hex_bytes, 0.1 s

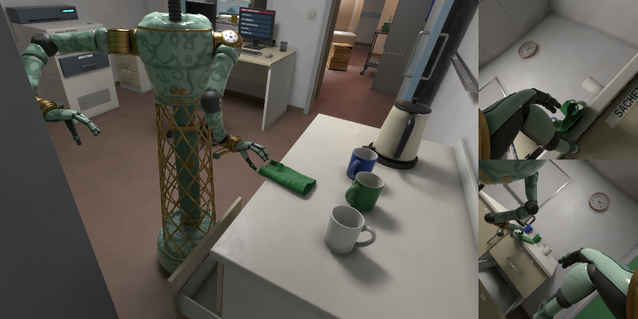R -431 420 709, 54 83 -16, 79 -56 -25, 81, tips 13 -11 103, 18 89 104, 4 89 105. L 105 549 802, 64 53 -55, -40 85 35, 61, tips 12 -2 105, 18 -76 106, 3 -77 105. Camera 1440, 3 56 83, 100 -6 0

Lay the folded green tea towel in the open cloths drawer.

8008008008008008000048008008008008008008008008007F87C485F8008008003C9800800800800800800800800800
